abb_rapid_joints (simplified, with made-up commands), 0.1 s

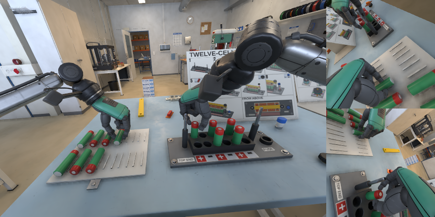R joints 116 37 -67 108 78 -81 16, 561 -28 77, 16 -12 -98, 62 78 0, 13, tips 15 27 124, 15 67 126, 7 43 72, -10 41 63, -21 39 56. L joints 117 62 -77 97 115 -82 -42, 557 217 22, 0 9 -100, -19 98 9, 6, tips 15 -31 124, 15 -61 125, 6 -44 69, -10 -40 61, -21 -39 55. Torso joints 75. Base. Head 9 4. Camera 268 14 268, 89 15 -44, 14 -99 -6
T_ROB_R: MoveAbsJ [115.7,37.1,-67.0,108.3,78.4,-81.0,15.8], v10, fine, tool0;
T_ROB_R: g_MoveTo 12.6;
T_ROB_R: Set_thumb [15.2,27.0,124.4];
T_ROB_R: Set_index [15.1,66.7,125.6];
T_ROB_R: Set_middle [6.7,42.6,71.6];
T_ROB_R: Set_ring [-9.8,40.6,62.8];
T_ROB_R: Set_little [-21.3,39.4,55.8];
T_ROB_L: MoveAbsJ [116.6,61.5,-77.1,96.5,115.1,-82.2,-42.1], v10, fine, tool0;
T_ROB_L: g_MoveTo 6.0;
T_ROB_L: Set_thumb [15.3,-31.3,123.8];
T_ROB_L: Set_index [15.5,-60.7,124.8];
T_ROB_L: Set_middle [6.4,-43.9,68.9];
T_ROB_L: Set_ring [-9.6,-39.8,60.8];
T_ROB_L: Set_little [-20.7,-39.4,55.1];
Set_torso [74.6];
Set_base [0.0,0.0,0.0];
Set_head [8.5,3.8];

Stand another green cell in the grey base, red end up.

T_ROB_R: MoveAbsJ [115.9,36.9,-66.9,108.1,78.6,-81.1,15.7], v10, fine, tool0;
T_ROB_R: g_MoveTo 13.1;
T_ROB_R: Set_thumb [14.8,27.1,124.4];
T_ROB_R: Set_index [14.8,66.3,125.6];
T_ROB_R: Set_middle [6.7,42.7,72.2];
T_ROB_R: Set_ring [-9.8,40.6,64.8];
T_ROB_R: Set_little [-21.4,39.3,57.5];
T_ROB_L: MoveAbsJ [116.7,61.6,-77.0,96.6,115.1,-82.4,-41.9], v10, fine, tool0;
T_ROB_L: g_MoveTo 0.0;
T_ROB_L: Set_thumb [18.0,-57.6,113.1];
T_ROB_L: Set_index [20.5,-36.0,114.0];
T_ROB_L: Set_middle [6.4,-43.9,66.7];
T_ROB_L: Set_ring [-9.7,-39.9,58.6];
T_ROB_L: Set_little [-20.6,-39.4,53.6];
Set_head [8.5,3.9];
